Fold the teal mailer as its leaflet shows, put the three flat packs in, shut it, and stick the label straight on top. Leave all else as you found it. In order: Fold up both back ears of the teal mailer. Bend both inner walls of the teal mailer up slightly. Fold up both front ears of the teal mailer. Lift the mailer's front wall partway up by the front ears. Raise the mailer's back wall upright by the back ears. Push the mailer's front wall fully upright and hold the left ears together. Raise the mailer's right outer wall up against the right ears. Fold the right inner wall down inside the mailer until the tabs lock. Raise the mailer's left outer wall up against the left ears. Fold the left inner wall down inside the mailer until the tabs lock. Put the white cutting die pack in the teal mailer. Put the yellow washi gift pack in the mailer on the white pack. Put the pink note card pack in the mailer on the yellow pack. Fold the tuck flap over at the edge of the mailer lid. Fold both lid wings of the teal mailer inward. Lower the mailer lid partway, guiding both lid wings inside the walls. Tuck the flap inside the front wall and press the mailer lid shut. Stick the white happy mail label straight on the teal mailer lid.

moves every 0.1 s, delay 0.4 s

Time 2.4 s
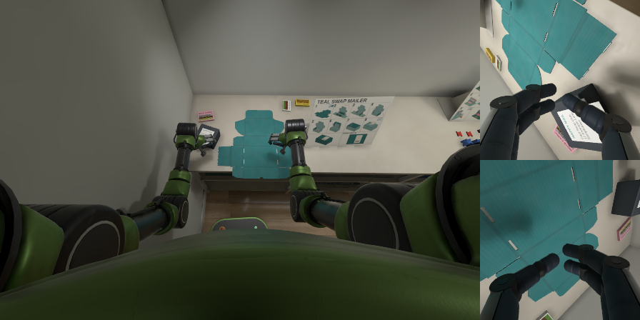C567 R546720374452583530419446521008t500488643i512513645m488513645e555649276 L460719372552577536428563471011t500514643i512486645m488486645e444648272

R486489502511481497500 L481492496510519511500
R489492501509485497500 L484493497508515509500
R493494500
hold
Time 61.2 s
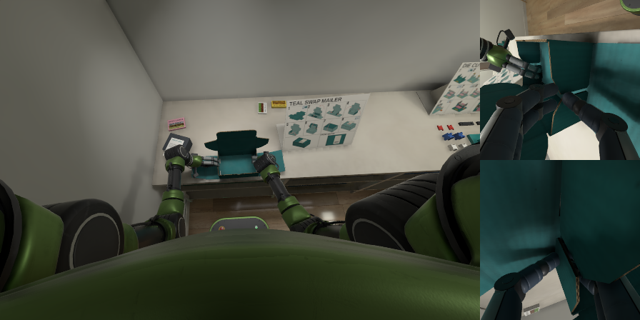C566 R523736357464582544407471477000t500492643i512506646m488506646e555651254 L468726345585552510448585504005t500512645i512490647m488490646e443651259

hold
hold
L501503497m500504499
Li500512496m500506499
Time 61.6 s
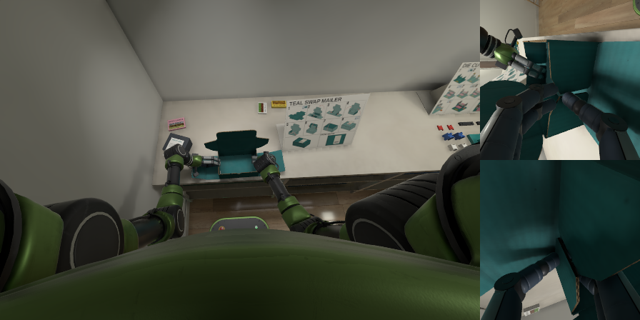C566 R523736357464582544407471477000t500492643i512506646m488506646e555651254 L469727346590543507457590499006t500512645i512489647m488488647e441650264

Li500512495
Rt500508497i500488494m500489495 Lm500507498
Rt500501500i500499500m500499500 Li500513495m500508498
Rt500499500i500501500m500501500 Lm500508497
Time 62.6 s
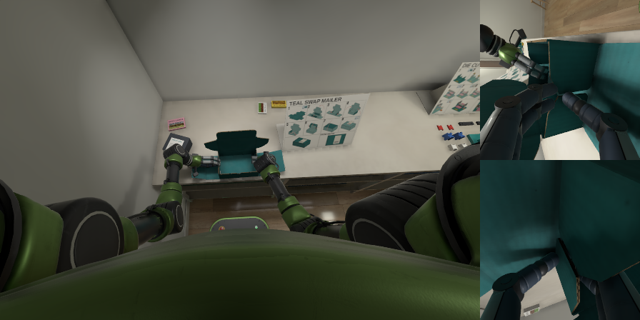C566 R523736357464582544407471477003t500489644i512509646m488509646e555651254 L469728346591540506460591498007t500512646i512488647m488487648e440649268

Rt500484503 Lt500499499i500514494m500511496
R502499499496500500500t500485503m500502501
R504492498489500501500t500486503 Lm500511496
R504485497483499501500t500487503
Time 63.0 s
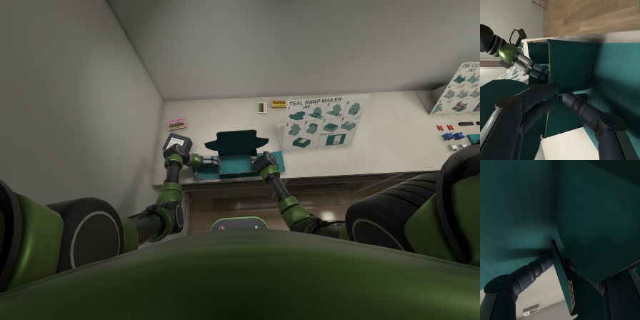C566 R523736357464582544407471477023t500481643i512522646m488519646e555651254 L469727346591540506460591498007t500512646i512489647m488487647e441649268

R504480496479499502500 Lm500511495
R502474495479498503500t500499501
R503470494482498504500t500509500 Lm500512495
R509466493486498506500t500510499i500498500m500499499 Li500514493
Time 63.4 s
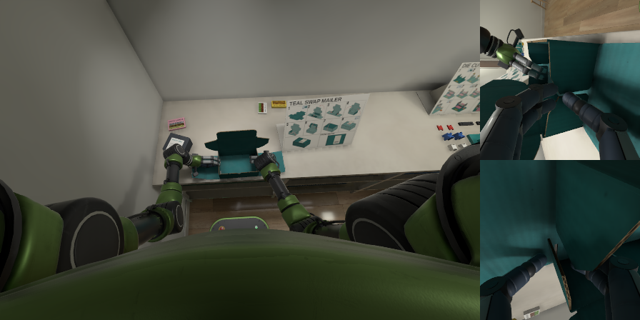C566 R524734356464586536407469480035t500469646i512522646m488521647e554651256 L469727346591540506460591498007t500512646i512489647m488488647e440649268

R522463492490498509500t500504498m500496499
R537465492493498511500t500511496i500490498m500490497
R551472492495498512500t500504499i500499500m500499500 Lm500513495
R560480493496498511500t500511497i500494498m500494498 Lt500498499i500514494
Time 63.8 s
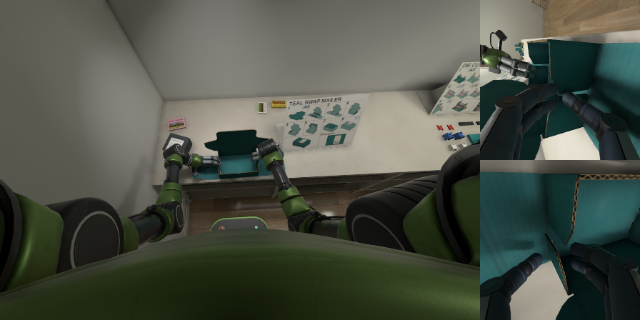C566 R525725354460590518409462485032t500473646i512521646m488521647e553651260 L469727346591540506460591498006t500512646i512489647m488488647e440649267

R565486494497498511500t500499501i500504501m500505501
R564497495497498511500t500499502m500504501 Lm500513495
R561513497498498512500
R553527499498498511500i500502501 Lm500514495
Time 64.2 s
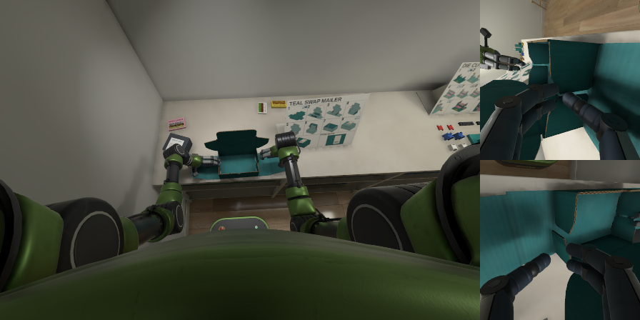C566 R539716351448585510415450486019t500480644i512517645m488516645e554651257 L469727346591540506460591498006t500512646i512489646m488488647e440649268

R544534501499498509500
R531529501500499506500 Lt500497500
R518518500
R507508499500500501500 Li500514495
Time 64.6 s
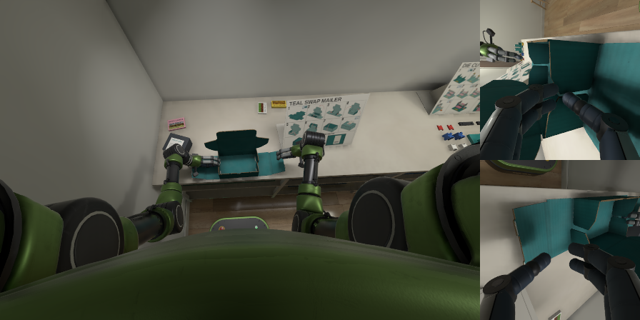C566 R558718351437577507423438486023t500479646i512519646m488519646e556651262 L469727346591540506460591498006t500512645i512489646m488488647e440649268

Lm500515495
hold
Lm500515494
Lt500498499
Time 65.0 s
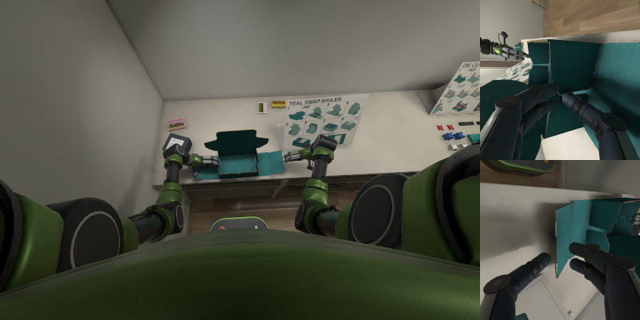C566 R566725351432573506427434485024t500479646i512520647m488520646e559650267 L469727346591541506460591498006t500512646i512489646m488488647e440649267

hold
Li500514494
R499499501 Lm500515493
hold
Lm500515493
R500500500
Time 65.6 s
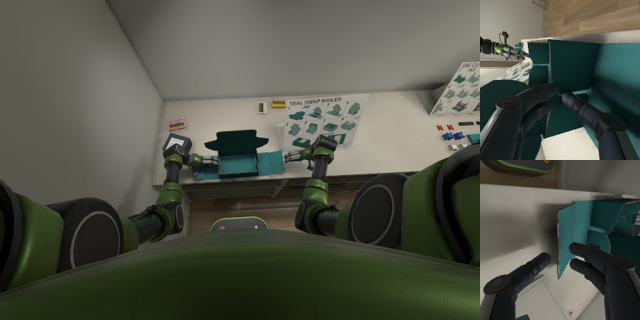C566 R566725351433574506427434485024t500479646i512520647m488520646e559650268 L469727346591540506460591498005t500511646i512490647m488489647e440649268

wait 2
R492507500
R485514501 Lm500516493
R479520501
R479520502 Lt500499499
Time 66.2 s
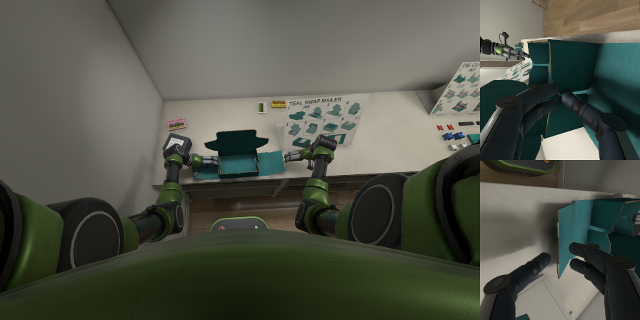C566 R566725351433574506427434485024t500479646i512520647m488520646e559650268 L469727346591540506460591498005t500511646i512490647m488489647e440649268

R484515501
hold
R496503500
Rt500505500i500496500m500496500 Li500513494
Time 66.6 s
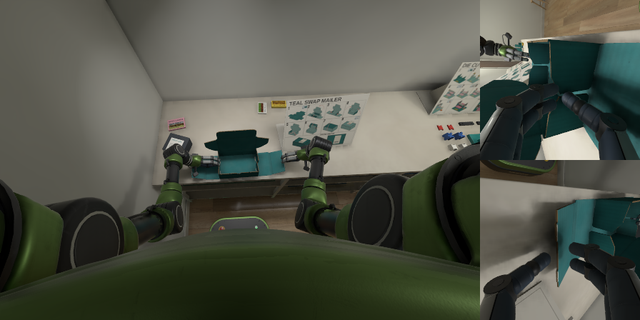C566 R561730351432574505427434486024t500479646i512520647m488520646e559650269 L469727346591540506460591498005t500511645i512490647m488489647e440649268

Rt500506500i500495500
Rt500506500i500495500m500496500
Rt500506500i500495500m500496500
Rt500506500i500495500m500496500 Lt500498500
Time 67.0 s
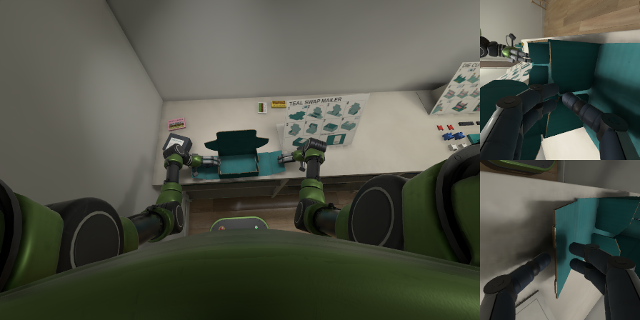C566 R559733352433574506427434485022t500480646i512519647m488519646e559650269 L469727346591540506460591498005t500512645i512490647m488489647e440649268

Rt500506500i500495500m500496500 Li500512494
Rt500506500i500495500m500495500
Rt500503500i500495500
Rt500500499i500500499m500495500
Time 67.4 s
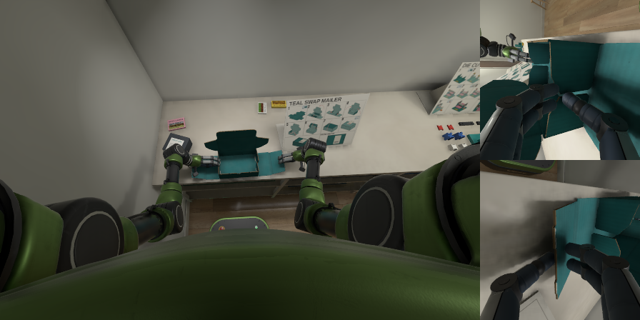C566 R559733352433574506427434485009t500488646i512513647m488514646e559650269 L469727346591540506460591498005t500512645i512490646m488489647e440649268

Ri500500499m500495500
Rm500495500
R499499500500499500500t500504498i500496499m500499499 Lt500499500i500512495m500516493
Rt500511495i500492497m500495497
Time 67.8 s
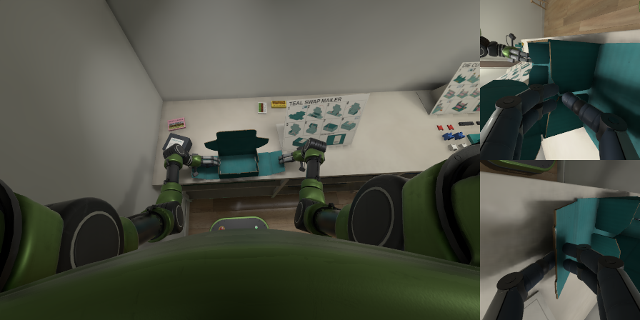C566 R559733352433574506427434486003t500490646i512511648m488509646e558650269 L469727346591540506460591498005t500511645i512490646m488489647e440649268

Rt500517492i500488495m500491495
R499498500500500499500t500517492i500487495m500489495
R494490499501501494500t500515493
R488480498501502489500
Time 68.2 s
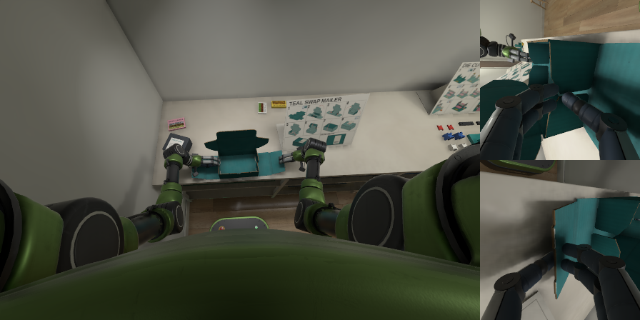C566 R558732352432574505427434485002t500491645i512511646m488508646e559650269 L469727346591540506460591498005t500511645i512490646m488489647e440649268

R482471498502502484500
R478466497502503482500m500489495
R474466497502503480500
R472467497502503480500 Li500511496
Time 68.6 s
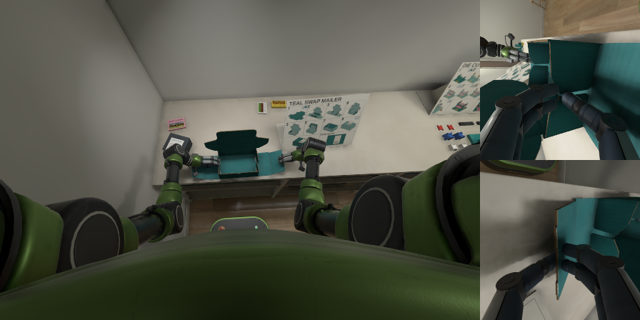C566 R557730352436577506424437485000t500493645i512510646m488507646e557651266 L469727346591541506460591498005t500511645i512490646m488489647e440649267

R469470497502503479500 L500505497499500500500m500517493
R466473497502503479500
R464476497502503479500
R462478497502503479500t500512495i500489495m500487494
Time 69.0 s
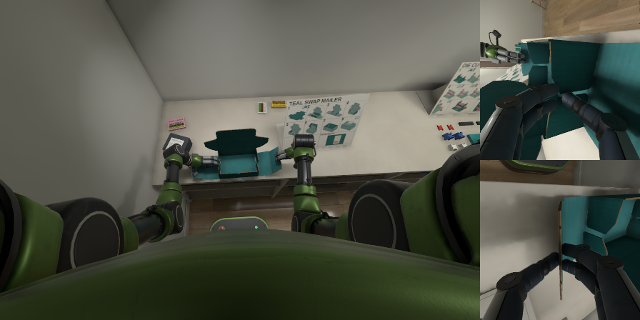C566 R550720351454588509411456487000t500494644i512509646m488508646e554651258 L469727346591540506460591498005t500511645i512490646m488489647e440649268

R461481497502503480500
R459485497501503480500
R459489497501503482500 Li500510496
R460493497501502483500
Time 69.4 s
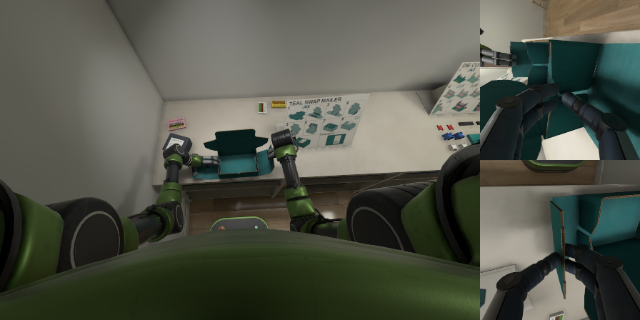C566 R540712350477597512403478489000t500494644i512509646m488508647e554651258 L469727346591540506460592498004t500511645i512490646m488490647e440649268

R462496497501502486500t500511495m500485492
R467498497501501490500
R486500498500500498500
R508500500499499507500 Lt500500501
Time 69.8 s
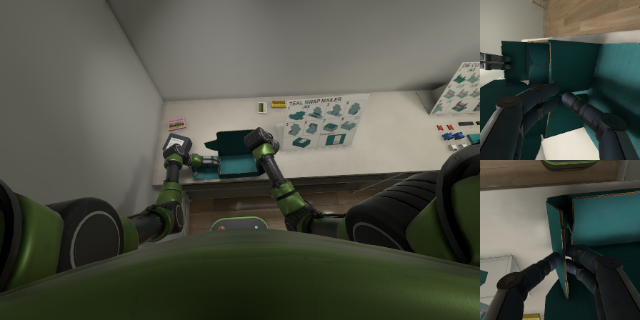C566 R529708350496599514400498492000t500494644i512509646m488509647e551651262 L469727346591540506460592498005t500511645i512490647m488489647e440649268

R527500502498499514500
R536501502498498518500
R539504502499498519500
R538507502499497519500t500510496i500488494m500484492 Lt500501500
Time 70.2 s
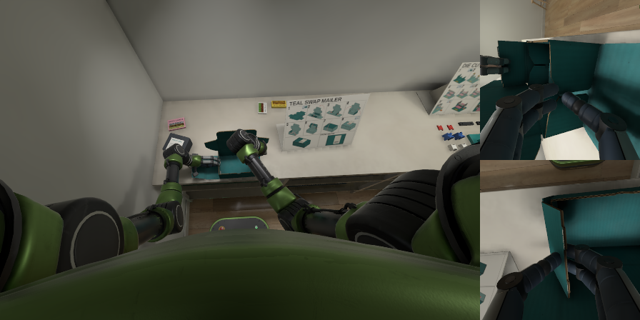C566 R522707349505599514400506493000t500494644i512509646m488509647e548650267 L469727346592540506460592498005t500511646i512489647m488489647e441649268

R536508502500498518500
R532508502500498516500 Lt500501499
R523505501500499512500
Li500511495
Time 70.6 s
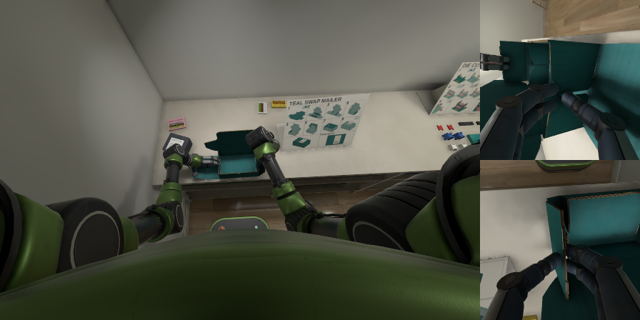C566 R532708350485598512401486491000t500494644i512509646m488509646e552651260 L469727346591540506460592498005t500511646i512489647m488489647e440649268

hold
R501500500
hold
hold
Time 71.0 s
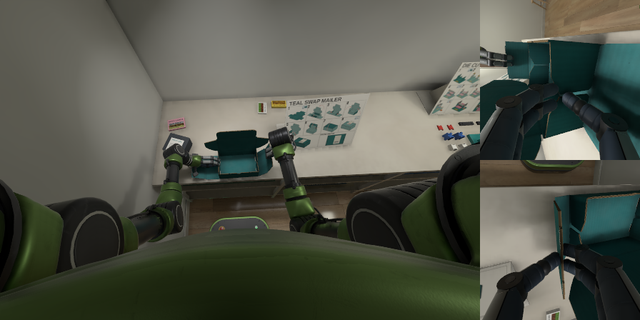C566 R540710350470595511405471489000t500493644i512509646m488508646e554651257 L469727346591540506460592498005t500512645i512490647m488490647e440649268

Rt500505498i500494498m500493497 Lt500500501i500510496
Rt500501500i500499500m500499500
Rt500498500i500502500m500502500 Lt500499501m500516493
Rt500497500i500503500m500503500
Rt500496499i500504499m500504499
Rt500492500i500507500m500507500
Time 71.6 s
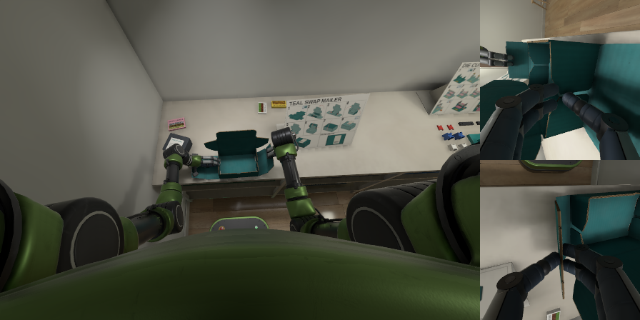C566 R541710350469595511405471489000t500493645i512509647m488508647e554651257 L469727346591540506460592498005t500512645i512490646m488490647e440649268

Rt500492500i500505500
Rt500494501 Lm500515493
hold
Lt500500499m500515492
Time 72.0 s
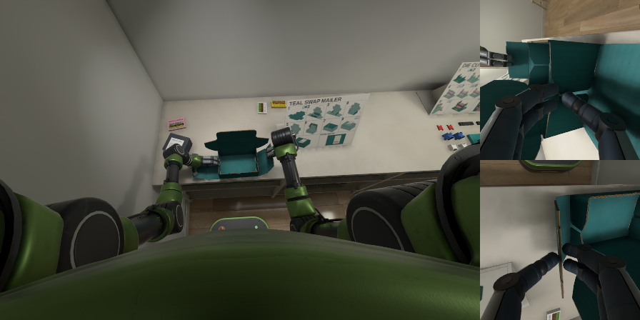C566 R541710351469595511405471489006t500489644i512512646m488511646e554651257 L469727346591540506460592498005t500511646i512489646m488490647e440649268

R503494500500499502500t500491500i500509500m500509500
R509482502499498507500t500489500i500512500m500511500
R515478503499498513500 Lm500515493
R521481505498497518500
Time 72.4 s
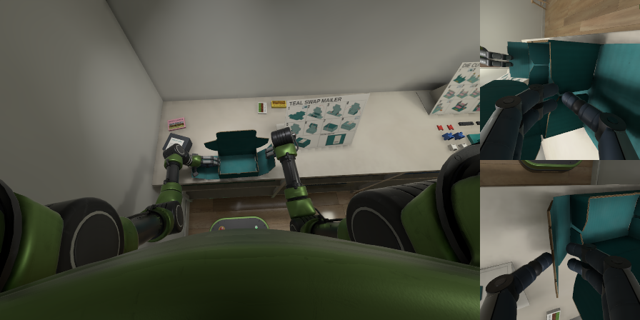C566 R541710350469595511405471489018t500482645i512516646m488517647e554651257 L469727346591540506460592498005t500511646i512489646m488490647e440649268

R525492505498497521500i500502500 Li500507497m500509496
R528502505498497522500 Lt500497499i500505499m500504499
R529511504499497523500 Lt500494498i500506498
R529516503499497523500 Lt500492497i500509497m500508498
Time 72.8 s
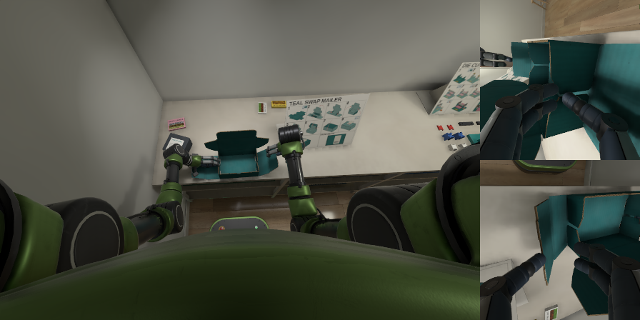C566 R544705351459591509409460488039t500472645i512527647m488527647e554651258 L469727346591540506460592498005t500512645i512489646m488490646e440649268

R527520503499497524500 Lt500502501i500502499m500503500
R524525502499497524500 Li500503499
R519529502499497521500 Lm500504499
R511534501499498515500 Li500505498m500506498
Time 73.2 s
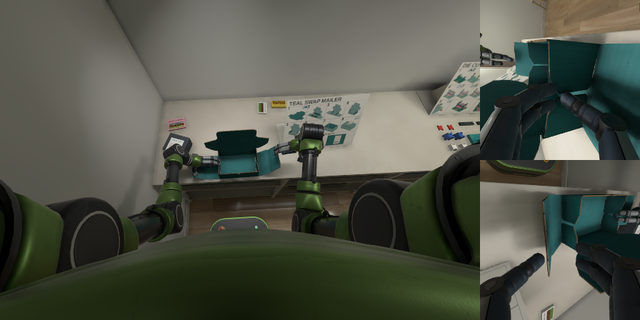C566 R553707353437577506423438485040t500471645i512528647m488528647e556651263 L469728346591540506460592498002t500507643i512487647m488487647e440649268

R498532499500499509500 Li500506498
R481525497 Li500507498m500508497
R468514496 Li500508498m500509497
R460503496 Li500509498m500509497
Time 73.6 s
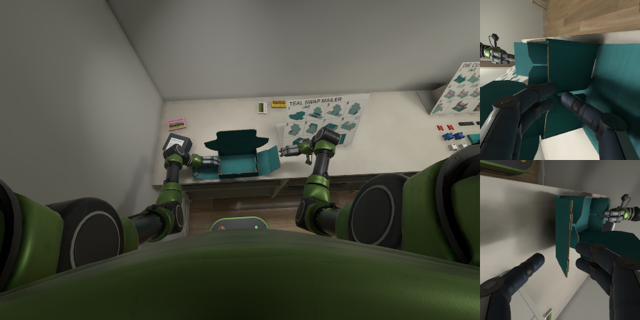C566 R559715353420559502441421484040t500471645i512528647m488528647e561650271 L469728345591540506460592497008t500511645i512485648m488485648e440649267

R457496495 Lm500510497
R456492496 Li500510497
R457493496500500499500 Lm500510496
R459495496500500498500m500501500 Li500511496m500511496
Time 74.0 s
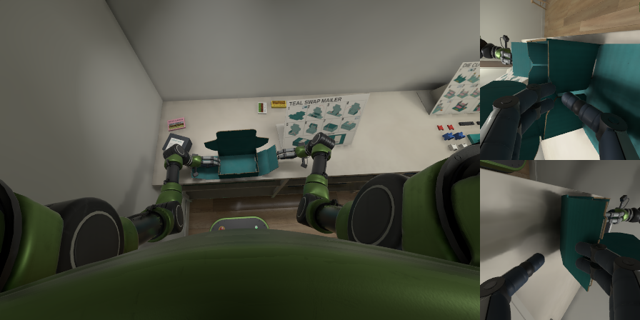C566 R551722353418557502444419484040t500471645i512528647m488527647e560650271 L469728345591540506460592498008t500511645i512486648m488486648e440649267

R462498495500501497500t500501500i500499500m500499500
R464499494500501495500 Li500511496m500511496
R466501494501501494500m500499500 Li500511496
R468502493501501492500 Li500512496m500511496
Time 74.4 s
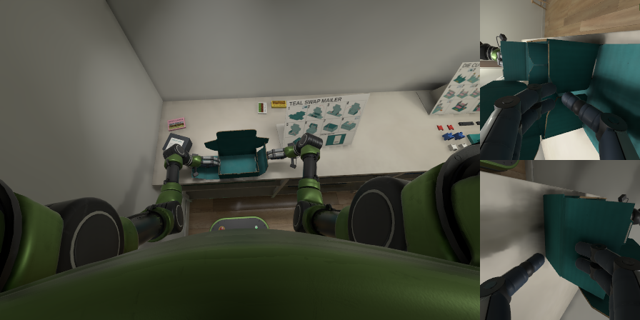C566 R538720352418558502443420484040t500471645i512528646m488527647e557651266 L469728346591540506460592498007t500511645i512487648m488487647e440649268

R473502494501501489500t500502500i500499500m500498500 Lm500512496
R479500496500502484500t500501500i500502501m500499500 Li500512496
R486500499500503480500t500502500i500500501m500498500
R490499501500503477500t500500501i500502501m500500501 Li500511495
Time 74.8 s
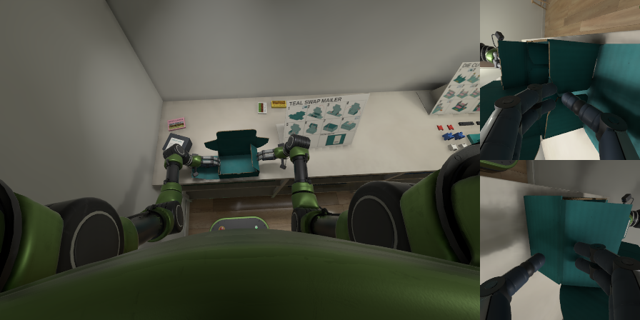C566 R527720350422563503438423484037t500472645i512524646m488527647e555651262 L469727346591540506460592498006t500511645i512488647m488488647e440649268

R491501501500503476500t500501500m500501500 Li500511495
R491502501500503476500i500502501m500501500 Lm500512495
R492504500500503475500t500502499
R492505500500503475500t500503500 Li500511496
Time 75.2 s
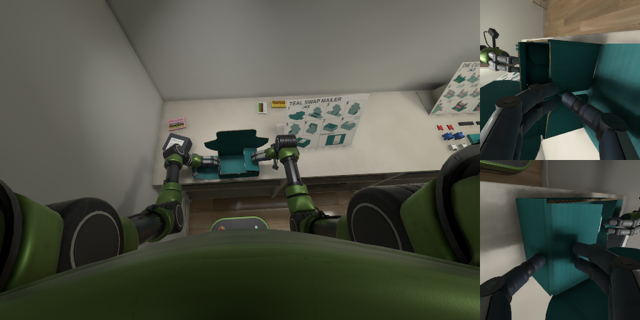C566 R522720350436577504423437486036t500472646i512525646m488525647e553651260 L469727346591540506460592498005t500511645i512489647m488488647e440649268

R493507500499502475500t500503500i500501501
R493509500499502476500 Lm500513496
R493512499498502476500t500504499i500498500m500497499 Lt500501501
R494514499498502476500t500507498i500495499m500495499
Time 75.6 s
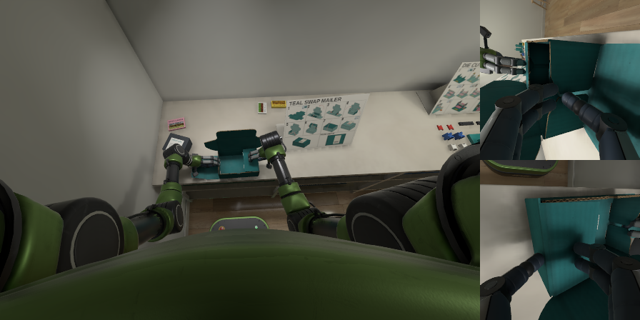C566 R520721350459591506409460489038t500471646i512526646m488526647e552651263 L469727346591540506460592498005t500511645i512489646m488489647e440649268

R495516499499501476500 Lm500513495
R497518499499501477500i500497499 Li500512495
R499516500499501482500t500507499
R500513500t500508498m500498499 Lm500513494
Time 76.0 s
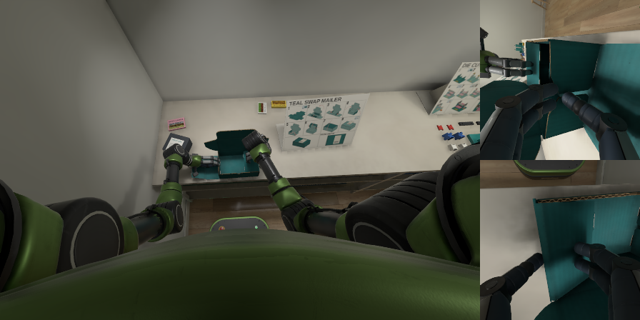C566 R519724350482598505402482491038t500471646i512526647m488525646e549650268 L469727346591540506460592498006t500512646i512489647m488489647e440649268

R502509500500500495500t500509498i500499500m500497499
R503507499t500510498i500497500m500496499
R504506499500500500500i500496500
R504505499499500501500t500510498i500495500m500496500 Lt500500499
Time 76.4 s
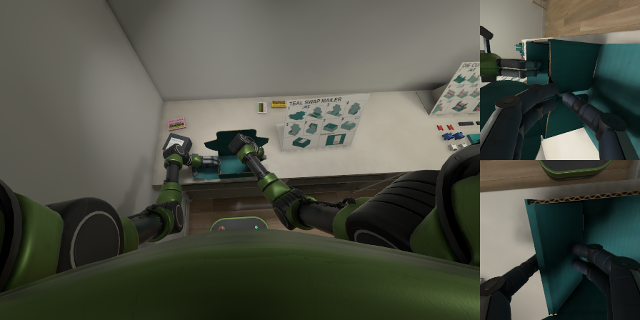C566 R520729350506600504400507493032t500473645i512523645m488522646e542648276 L469727346592540506460592498006t500512646i512489647m488489647e440649268

R505505500499500502500t500510497i500495499m500495499 Lm500513494
R506504500499500503500t500510498i500494499m500493499
R505503500t500510497i500493498m500493498
Rt500509498i500493498m500492498 Lt500499500i500512495
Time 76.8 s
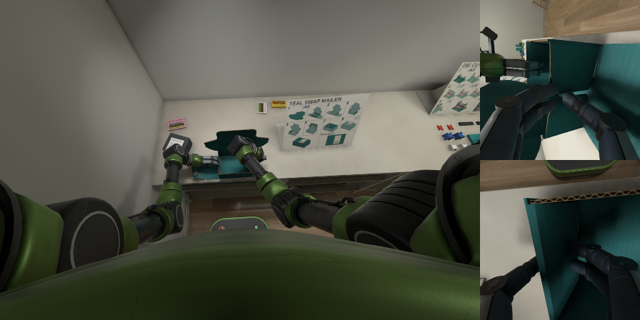C566 R521730350508600505401508493025t500478644i512520646m488519645e541648277 L469727346591540506460592498006t500512646i512489647m488489647e440649268

Rt500509498i500493498m500492498
Rt500509497i500493498m500492497 Lm500514495
Rt500510497i500494499m500492498 Li500513496
Rt500511497i500494499m500492498
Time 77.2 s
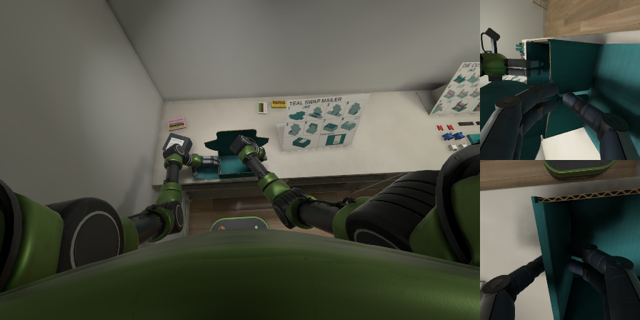C566 R522731350506600504400506493015t500483643i512515645m488515644e542648276 L469727346592540506460592498006t500512645i512489646m488489646e440649268

Rt500512496 Lt500498500
R499500499t500513495i500494498m500493497
Rt500514495i500493498m500491497
Ri500492497m500490496 Lt500499500
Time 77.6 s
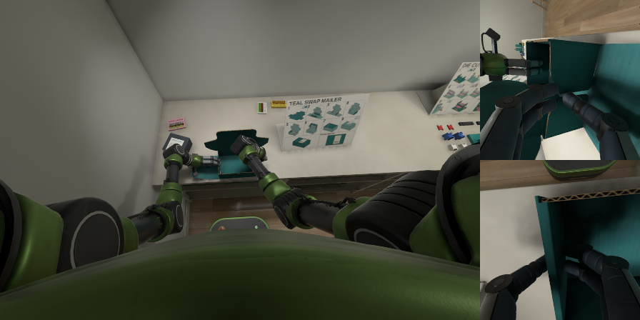C566 R523731350506600504400506493007t500486643i512510644m488509644e542648276 L469727346591540506460592498006t500512645i512489647m488489647e440649268

Rt500515494
Rt500516493i500491496m500488495 Li500513494
Rt500517493i500490496 Lm500514494
R499501499501500502500t500518492i500489495m500487494
R500502498505498507500t500514494i500492497m500490496
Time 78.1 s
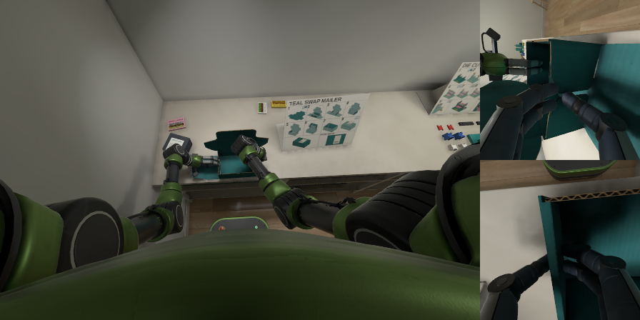C566 R523731350505600504400506493004t500487643i512509644m488509644e543648276 L469727346592540506460592498005t500511646i512489647m488489647e440649268

R501503496510497512500t500512496i500494498m500491497
R502504495514496515500t500510496i500496498m500493497
R503505494516496517500t500509497i500497499m500494497
R503507493516496518500t500508497m500494497
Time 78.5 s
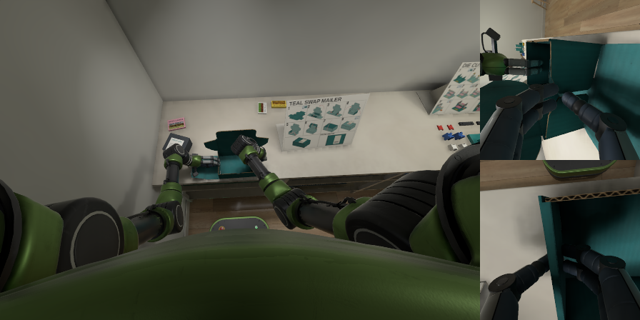C566 R523731350505600505400505493004t500488643i512509644m488508644e543649274 L469727346592540506460592498005t500511646i512489647m488489647e440649268

R503507493516496518500t500507498i500497499
R503507492516496518500t500506498i500497499m500494497
R503507492515496517500t500505499 L499503497500500502500t500505500i500507495m500509495
R502506493510497512500m500494498 L498496498499499505500t500511499i500501495m500503495
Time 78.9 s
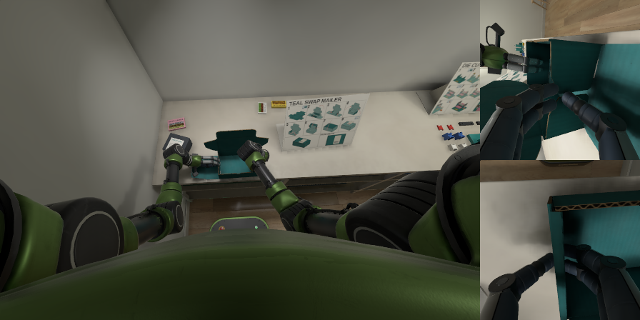C566 R523731350488597520401491488005t500488643i512510644m488509645e551651262 L469727346591540506460592498005t500511646i512489647m488489647e440649268

L497489499499498509500t500513500i500499496m500501496
L499483501499498515500t500511500i500497498m500499497
R500503497501500501500 L501480503499499520500t500504500i500495500m500496500
L504480504499500523500t500499500i500493503m500492502
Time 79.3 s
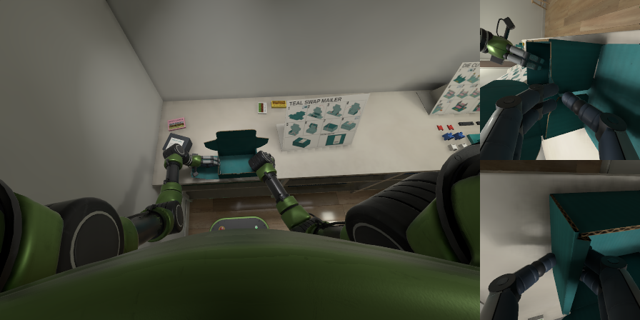C566 R523732349471590534405476482005t500488643i512510645m488509645e556651252 L469727346591540506460592498005t500512645i512489646m488489646e440649268

L508480506500500524500t500497500i500493504m500491504
R501503498 L514482507500500525500
L520484509499499525500m500496502
L526487510499499524500
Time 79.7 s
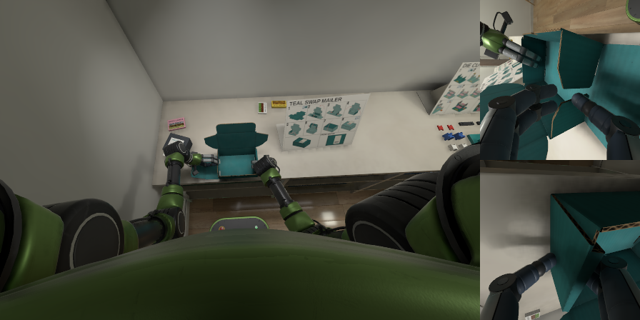C566 R524733348466586538406472479006t500488643i512511645m488510645e558651248 L468723346583555507445583496020t500524645i512486643m488489643e443650261

Rt500504499m500493496 L530488511499499524500
L532490510499499524500
L533490510499500525500
L534492510499500525500
